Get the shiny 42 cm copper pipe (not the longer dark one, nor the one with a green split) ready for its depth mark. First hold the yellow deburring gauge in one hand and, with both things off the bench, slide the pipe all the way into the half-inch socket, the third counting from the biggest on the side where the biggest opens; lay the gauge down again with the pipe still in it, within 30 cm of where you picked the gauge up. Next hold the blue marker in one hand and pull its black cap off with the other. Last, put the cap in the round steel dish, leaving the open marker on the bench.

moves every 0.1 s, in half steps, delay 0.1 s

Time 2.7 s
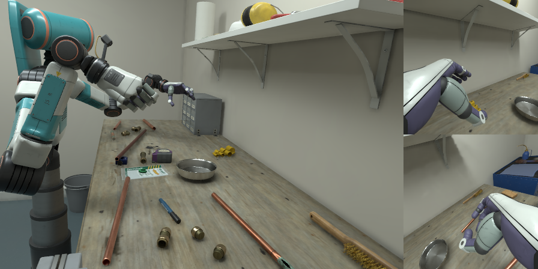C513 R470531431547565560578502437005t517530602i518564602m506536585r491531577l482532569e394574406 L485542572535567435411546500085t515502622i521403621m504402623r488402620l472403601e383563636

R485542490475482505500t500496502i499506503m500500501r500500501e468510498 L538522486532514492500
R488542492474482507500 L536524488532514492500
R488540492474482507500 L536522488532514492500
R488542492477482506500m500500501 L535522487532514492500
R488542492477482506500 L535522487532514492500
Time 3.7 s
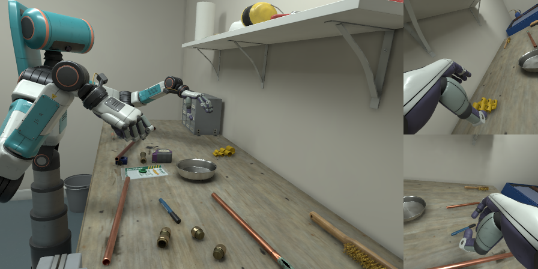C513 R463556425520593532595489471012t517526604i517569605m506536587r491531578l482532571e380579407 L505557566535590474427543552085t515502622i521403621m504402623r488402620l472403601e403555624

R491540487474482507500 L536524485532514492500
R490540489474482507500 L536524485533512490500
R490540489475482505500 L536526485533512490500
R490540489475482505500 L535524487532514492500
R492542490474482507500 L535524487532514492500
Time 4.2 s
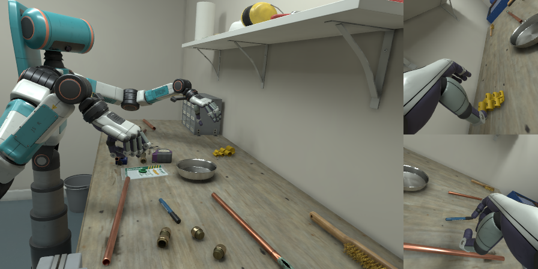C513 R460567421511599511599490491012t517526604i517569605m506536587r491531578l482532571e374580407 L516564563540591497438529573085t515502622i521403621m504402623r488402620l472403601e412550615

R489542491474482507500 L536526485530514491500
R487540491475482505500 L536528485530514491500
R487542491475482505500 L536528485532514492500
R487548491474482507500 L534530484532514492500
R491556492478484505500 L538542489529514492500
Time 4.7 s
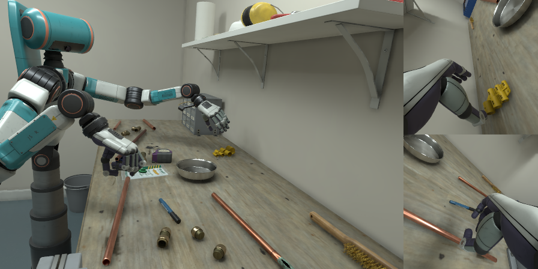C513 R457580417504599487599497509012t517526604i517569605m506536587r491531578l482532571e366579407 L526572559549586518451510587085t515502622i521403621m504402623r488402620l472403601e420546604

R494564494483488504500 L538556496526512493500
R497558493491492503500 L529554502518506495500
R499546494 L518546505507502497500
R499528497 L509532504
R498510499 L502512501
